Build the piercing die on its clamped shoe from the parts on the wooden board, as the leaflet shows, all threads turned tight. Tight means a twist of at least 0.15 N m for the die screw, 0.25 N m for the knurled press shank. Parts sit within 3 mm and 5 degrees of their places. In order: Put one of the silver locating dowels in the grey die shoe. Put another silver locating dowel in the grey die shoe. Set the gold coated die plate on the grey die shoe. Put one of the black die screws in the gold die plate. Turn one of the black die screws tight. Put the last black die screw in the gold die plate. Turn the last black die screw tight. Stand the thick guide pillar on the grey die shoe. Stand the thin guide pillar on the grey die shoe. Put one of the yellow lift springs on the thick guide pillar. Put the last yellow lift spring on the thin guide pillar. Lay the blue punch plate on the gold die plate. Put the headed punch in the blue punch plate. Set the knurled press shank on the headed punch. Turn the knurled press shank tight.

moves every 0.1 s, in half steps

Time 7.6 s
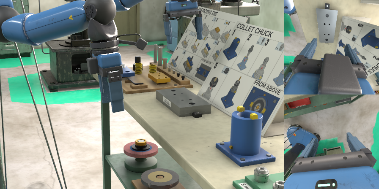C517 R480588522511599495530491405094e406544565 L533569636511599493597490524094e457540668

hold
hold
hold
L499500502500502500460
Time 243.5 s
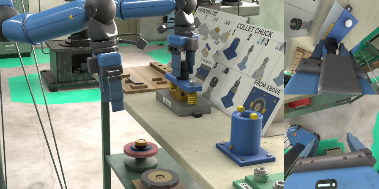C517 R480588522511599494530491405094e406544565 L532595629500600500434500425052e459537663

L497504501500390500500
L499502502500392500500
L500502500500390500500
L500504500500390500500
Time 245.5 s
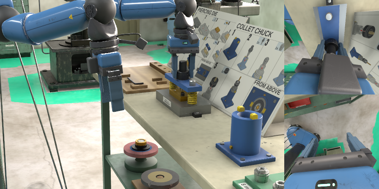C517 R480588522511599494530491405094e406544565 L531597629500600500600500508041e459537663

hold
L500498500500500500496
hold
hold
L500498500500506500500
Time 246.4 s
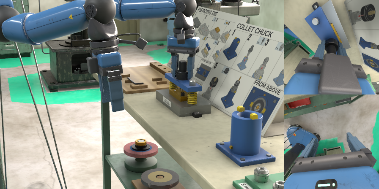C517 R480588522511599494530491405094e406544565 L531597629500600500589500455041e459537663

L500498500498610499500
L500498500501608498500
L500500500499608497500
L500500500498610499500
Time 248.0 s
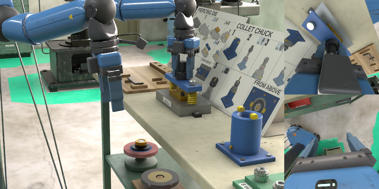C517 R480588522511599494530491405094e406544565 L531597629500600500422500563041e459537663

L498500499500610500500
L498500499500610500500
L500498500500610500500
L500498500498604499500
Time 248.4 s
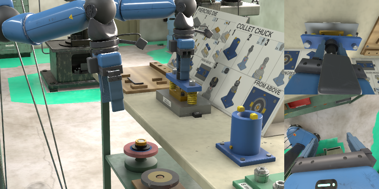C517 R480588522511599494530491405094e406544565 L531598629499600500493500600041e459537663

L501498498498566499500
hold
hold
hold
L501498498498500499511
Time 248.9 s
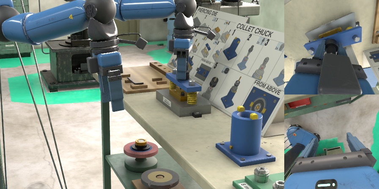C517 R480587522511599494530491405094e406544565 L531598629499600500522500598041e459537663

hold
hold
hold
L500500500500500500500
hold
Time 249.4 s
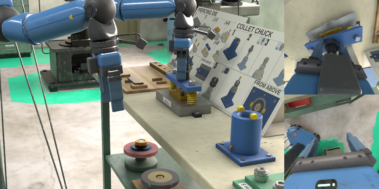C517 R480588522511599494530491405094e406544565 L532597628500600500522500597052e459537663

L499500502
hold
hold
hold
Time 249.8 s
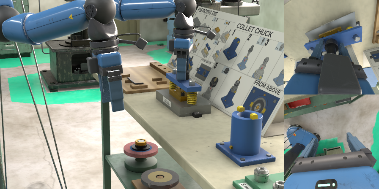C517 R480588522511599494530491405094e406544565 L531597629500600500522500598052e459537663

L498478499
L498454499
L497438501
L492430505499500497500
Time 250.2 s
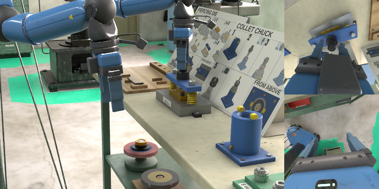C517 R480588522511599494530491405094e406544565 L531587629501600499522501598052e459537663

L469440515494500487500
L442458527490500479500
L429474533488500474500
L428486534487500472500
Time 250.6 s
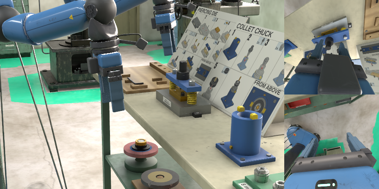C517 R480588522511599495530491405094e406544565 L519578634518598492523504597052e444546670

L437498528489500476500
L453502522490500482500
L469502515494500487500
L480502509498500492500
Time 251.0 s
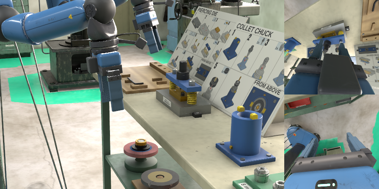C517 R480587522511599494530491405094e406544565 L510578639530594486523507597052e426551679

L491502503
L496500502
hold
hold
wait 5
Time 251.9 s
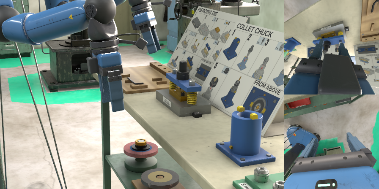C517 R480588522511599494530491405094e406544565 L509578639531594486523507597052e423552680

hold
L500500500498500499500
hold
hold
hold
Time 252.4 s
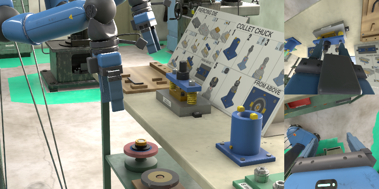C517 R480588522511599494530491405094e406544565 L509578639531594485523508597052e423552680

hold
hold
hold
hold
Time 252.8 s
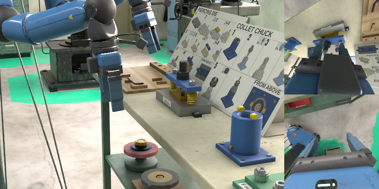C517 R480588522511599494530491405094e406544565 L509578639531594485523508597052e423552680

done
